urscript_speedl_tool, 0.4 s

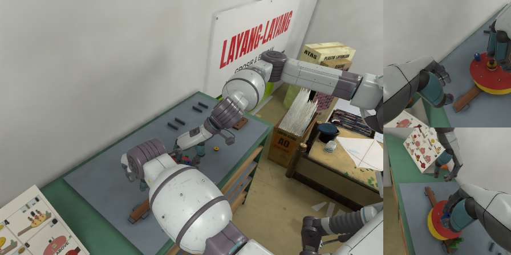R 35 675 625, 0 100 0, -100 0 -4, 14, tips 22 40 153, 33 73 154, 8 75 154. L -135 675 531, 1 100 -1, 64 -1 -77, 34, tips 21 -31 153, 34 -85 154, 9 -86 154. Base. Camera 1677, 4 63 78, 100 -7 0

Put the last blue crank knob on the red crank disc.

speedl(in_tool([0.002, 0.005, 0.018, 0.00, 0.00, 0.00]), a=5) # right
rq_move(254) # right
set_thumb([0.000, 0.000, 0.000]) # right
set_index([0.000, 0.000, 0.000]) # right
set_middle([0.000, 0.000, 0.000]) # right
speedl(in_tool([0.000, 0.000, 0.000, 0.00, 0.00, 0.00]), a=5) # left
rq_move(183) # left
set_thumb([0.000, 0.000, 0.000]) # left
set_index([0.000, 0.000, 0.000]) # left
set_middle([0.000, 0.000, 0.000]) # left
set_base([0.000, 0.000, 0.000])
